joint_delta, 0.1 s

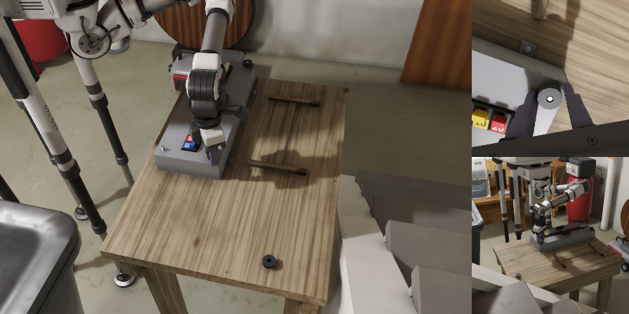R joints -26 106 96 122 79 77 -118, 575 -234 75, 0 0 -100, 41 -91 0, 36. Torso joints 600. Base. Camera 711 -937 856, -7 67 -74, 100 7 -4

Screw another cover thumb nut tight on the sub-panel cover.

R503523511502490481206488 T499 B500500500
